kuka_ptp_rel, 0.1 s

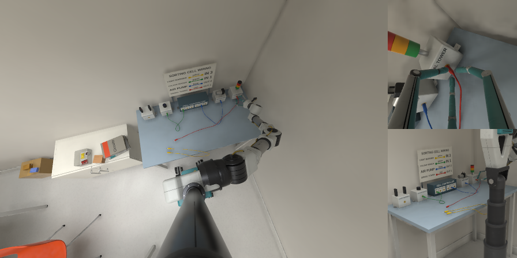R joints 33 65 -74 55 21 14 -118, 645 -670 45, 80 2 -60, -60 -2 -80, 23, tips 0 -18 200, 15 9 199, -16 9 200. Torso joints 481. Base. Camera 30 -28 1180, 35 -9 -93, -27 -96 -1

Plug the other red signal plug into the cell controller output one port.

PTP_REL {A1 -1.35, A2 1.48, A3 1.70, A4 2.75, A5 0.13, A6 -1.22, A7 -0.46}
GRIP(23.1)
